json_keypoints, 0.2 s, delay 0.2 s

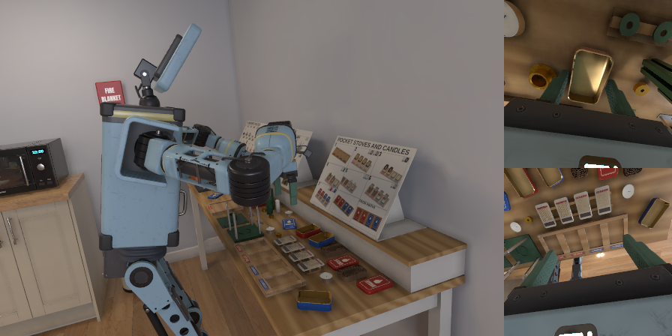R 398 -281 1042, 0 -1 -100, 0 -100 1, 110. L 492 323 828, -1 -1 -100, 0 -100 1, 63. Base. Camera 2 -1222 1386, 29 93 -23, 94 -32 -10
{"right": {"points": [398.6, -279.9, 1161.8, 398.4, -215.6, 1041.5, 398.4, -345.6, 1042.2]}, "left": {"points": [493.2, 324.8, 948.1, 491.9, 281.8, 828.6, 492.0, 364.8, 827.6]}, "base": [0.0, 0.0, 0.000]}

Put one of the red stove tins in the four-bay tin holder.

{"right": {"points": [398.6, -280.3, 1162.2, 398.4, -215.9, 1041.8, 398.4, -345.9, 1042.5]}, "left": {"points": [492.9, 324.3, 947.9, 491.9, 288.5, 828.3, 492.0, 357.4, 827.5]}, "base": [-0.2, 0.2, 0.000]}
